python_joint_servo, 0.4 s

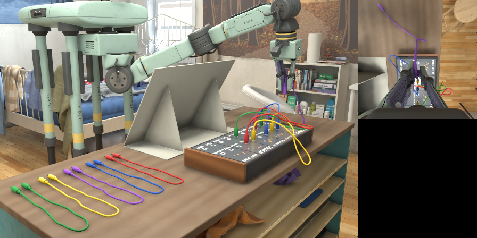R joints -39 115 92 49 -100 -107 -98, 846 186 193, 0 17 -98, 100 -1 0, 10. Torso joints 603. Base. Camera 1338 -927 368, -64 73 -24, 76 65 0
arm.servo_j([-0.686, 2.003, 1.602, 0.848, -1.744, -1.863, -1.716])
arm.gripper.move(0.010)
torso.move(0.603)
base.move(0.000, 0.000, 0.000)

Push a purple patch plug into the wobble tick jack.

arm.servo_j([-0.700, 2.015, 1.686, 0.905, -1.809, -1.785, -1.735])
arm.gripper.move(0.005)
torso.move(0.604)
